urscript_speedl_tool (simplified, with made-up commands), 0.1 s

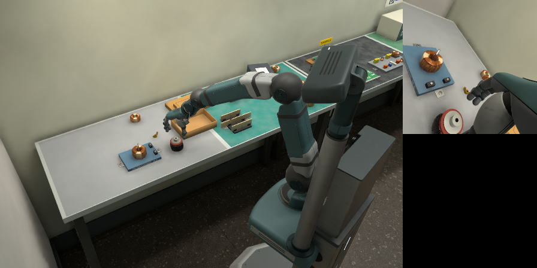R -104 955 1144, 0 100 0, -83 0 56, 69, tips 15 5 125, 21 88 125, 4 89 126. Base. Camera 1868, 0 64 76, 100 0 0

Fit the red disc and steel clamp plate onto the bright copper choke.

speedl(in_tool([0.002, -0.001, 0.041, 0.00, 0.00, 0.00]), a=5)
rq_move(73)
set_thumb([0.000, 0.000, 0.000])
set_index([0.000, 0.000, 0.000])
set_middle([0.000, 0.000, 0.000])
set_base([0.000, 0.000, 0.00])
